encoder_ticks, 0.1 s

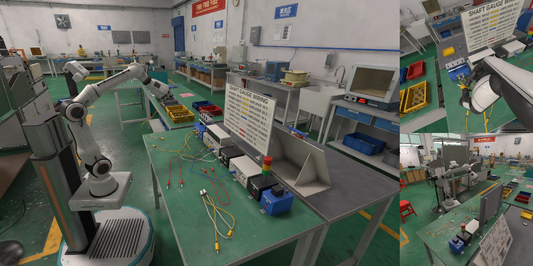R joints -46 -14 88 -32 75 61, 428 393 1184, 3 67 -74, 94 -27 -22, 0, tips 26 52 154, 26 78 157, 9 64 89, -14 61 79, -31 60 72. Torso joints 295. Base. Camera 622 -1019 1554, 4 91 -42, 100 -4 0
1520,1885,3045,1686,2906,2739,0,26,52,154,26,78,157,9,64,89,-14,61,79,-31,60,72,295,0,0,2048

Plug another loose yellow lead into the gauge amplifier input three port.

1512,1894,3084,1568,2960,2826,0,27,64,147,28,68,151,9,64,89,-15,62,79,-31,60,72,295,0,0,2048
